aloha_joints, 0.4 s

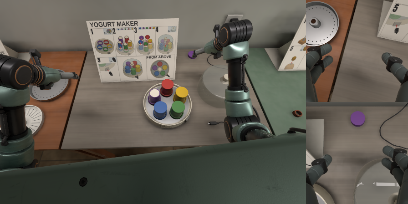R joints 23 17 110 14 -101 97, 594 -320 159, 51 -5 -86, -5 -100 3, 87, tips 0 -53 146, 12 51 147, -12 52 147. L joints 11 30 135 26 -109 115, 489 310 201, 54 6 -84, 10 -99 0, 86, tips 0 52 145, 12 -51 147, -12 -51 147. Torso joints 746. Base. Camera 117 -8 638, 46 -6 -89, -12 -99 0
[0.196, 0.518, 2.359, 0.447, -1.904, 2.016, 0.68, 0.000, 0.052, 0.145, 0.012, -0.051, 0.147, -0.012, -0.051, 0.147, 0.395, 0.296, 1.913, 0.246, -1.756, 1.690, 0.69, 0.000, -0.053, 0.146, 0.012, 0.051, 0.147, -0.012, 0.052, 0.147, 0.746, 0.000, 0.000, 0.000]

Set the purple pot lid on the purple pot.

[0.195, 0.519, 2.359, 0.449, -1.904, 2.017, 0.68, 0.000, 0.053, 0.145, 0.012, -0.050, 0.147, -0.012, -0.051, 0.147, 0.584, 0.212, 1.459, 0.162, -1.511, 1.521, 0.70, 0.000, -0.053, 0.145, 0.012, 0.052, 0.147, -0.012, 0.051, 0.147, 0.746, 0.000, 0.000, 0.000]
